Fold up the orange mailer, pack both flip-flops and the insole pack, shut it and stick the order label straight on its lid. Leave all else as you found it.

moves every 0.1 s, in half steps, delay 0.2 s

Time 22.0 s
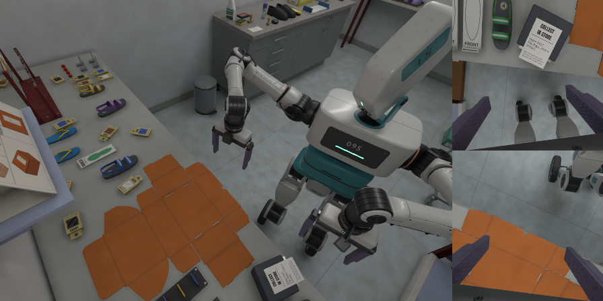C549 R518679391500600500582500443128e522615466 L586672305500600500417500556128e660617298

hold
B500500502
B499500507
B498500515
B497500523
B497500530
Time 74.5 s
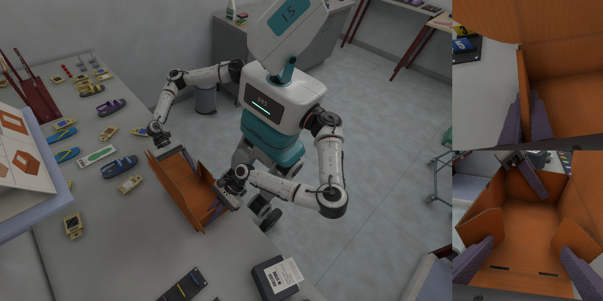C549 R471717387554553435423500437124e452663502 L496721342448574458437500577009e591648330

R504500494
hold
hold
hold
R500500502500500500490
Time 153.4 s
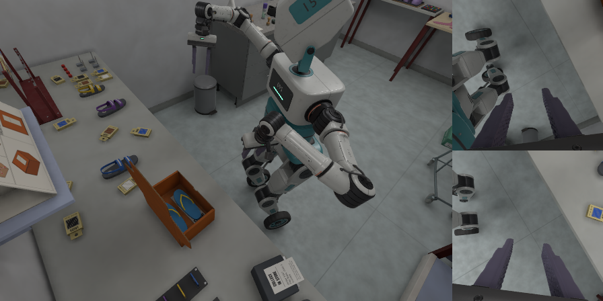C549 R482655505494597475400493497049e528614579 L543681399491595531404499472050e602636333

R498502504 L496500502 B500500507
B514500514
R496502498 B527501530
L498502498 B539502545
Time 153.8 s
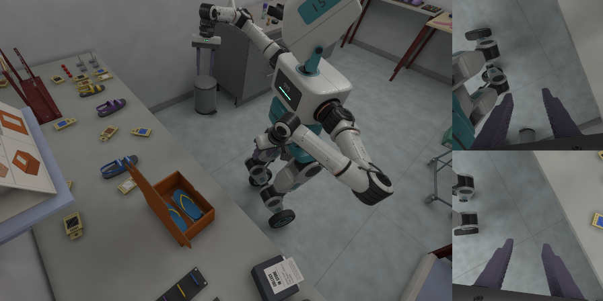C549 R485655502495597475400493493049e530615577 L550681398489595530405499468050e616636335

R499500494 L500502496 B549502557
R498502496 B555503565
R498502498 B558504568
B557504568
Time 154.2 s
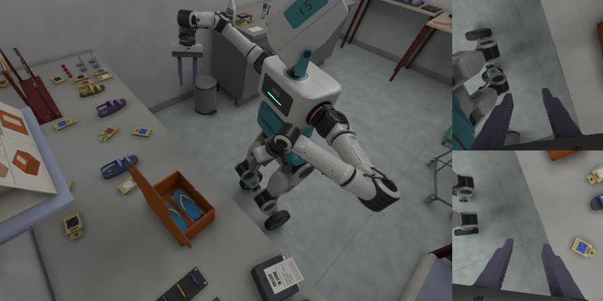C549 R465655475499597474403493478049e503615560 L544681382485595528411500455050e619636331

B554503564
B547503556
B537502544
B525501530
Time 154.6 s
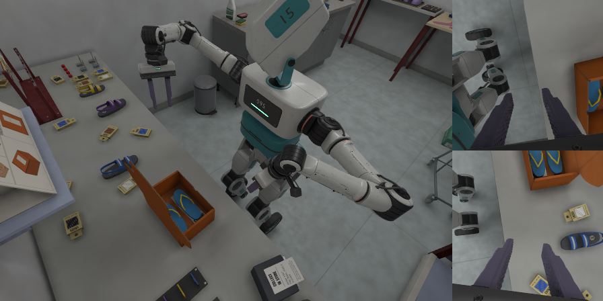C549 R445655434504597475409493459049e464614524 L542681359480595525422500437050e625636325

R502498504500500502500 B512500514
R501498506 L500498504
hold
hold
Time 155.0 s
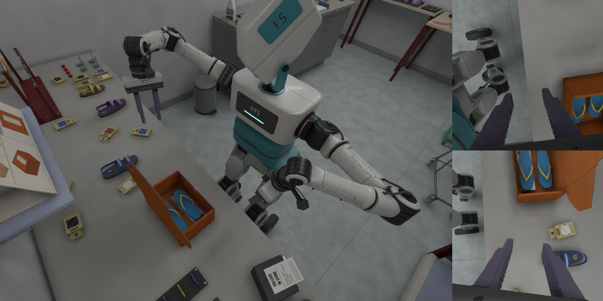C549 R439656418506597476413493452049e448614504 L542681350478595523427500432050e628636322

hold
hold
hold
R488506473502496500500 L466490471
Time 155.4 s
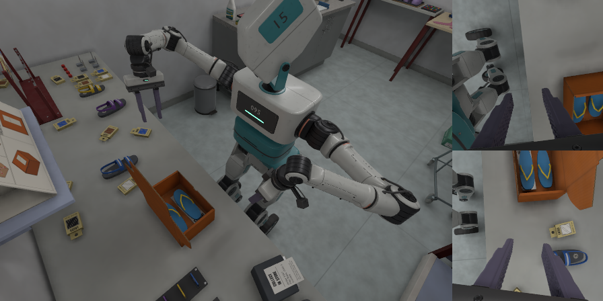C549 R440655419505597476412493452049e449614506 L542681351478595523427500432050e628636322

R476512446506490501500 L433480440498500498500
R472518433508488499500 L420478429498500496500
R471516437506488499500 L420478431498498498500
R473514440506490501500 L421476433498498498500e418476491
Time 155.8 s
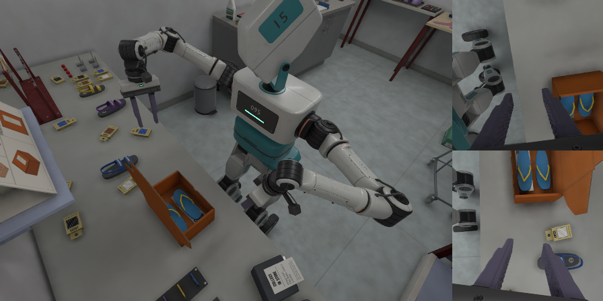C549 R436657411507598479415495448049e447613499 L532678343479595523427501432050e620635320

R473514438506490502500 L422476431
R473516436506488502500 L422476429496498498500
R473514438504488500500 L422476431
R473514440504490500500 L420476431
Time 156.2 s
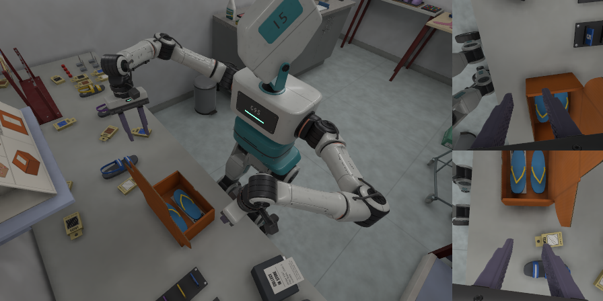C549 R430660397509598485420498441049e446611480 L515673328482596523427502431050e601630317

R473514440506490501500 L422476431496500500500
R476512446506492502500 L435480442496498498500
R480510456504494502500 L446484451
R481506464502494502500 L451484458
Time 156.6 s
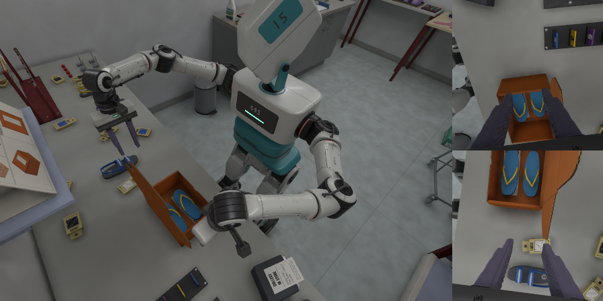C549 R424664384511599490425502434049e449613459 L498668313483596522428503431050e579626321

R488504475502496502500 L466490471496500500500
R495502490 L487496487
R498500500500500500500 L498498496
hold
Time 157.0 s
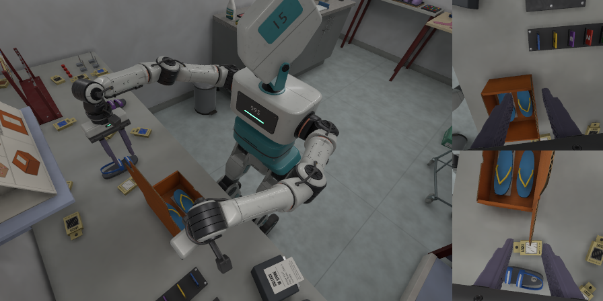C549 R421665377510599493428503431049e455616443 L489666306484597521428503431050e562623329

hold
R500524496500500500493 L494524501500500500493
R501548492500498500500 L488546505
R499558490 L483556507
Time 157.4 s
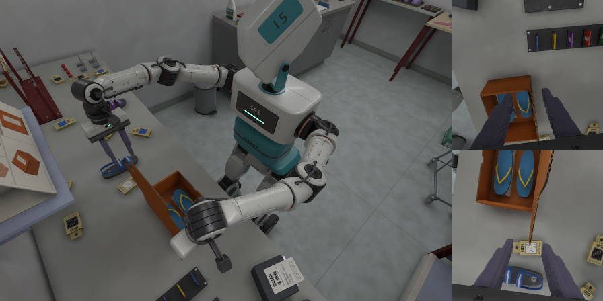C549 R421665377510599493428503431049e455616443 L489666306484597520428502431050e561623330

R497552492 L483550507502500500500
R498530498500500500500 L492530505
R500510500500500500493 L498510502500500500500
hold
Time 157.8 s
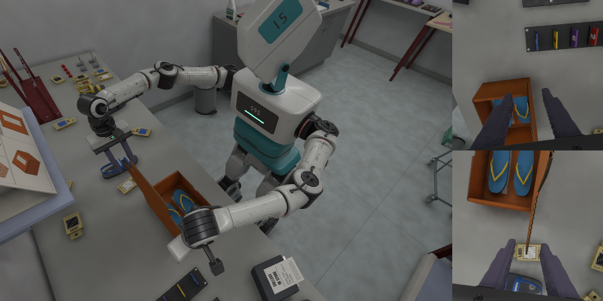C549 R421677376511599493428503430042e452621444 L486677307484596521428503431050e561628328

R500498500500500500493 L500500500500500500493
hold
R500500498500500500493 L500500500500500500493
hold
